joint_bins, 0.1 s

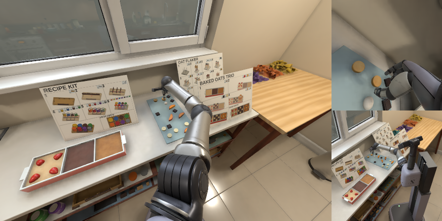R joints 149 104 41 67 -125 -62 36, 353 -696 50, 1 0 -100, 46 -89 0, 26, tips 13 13 104, 12 67 106, 6 37 62, -8 34 55. Torso joints 658. Base. Head -67 45. Camera 81 -78 573, 27 -65 -71, -92 -38 0

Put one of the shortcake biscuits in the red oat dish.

128 127 127 128 128 128 129 83 128 128 128 128 128 128 128 128 128 128 128 128 128 128 128 128 128 128
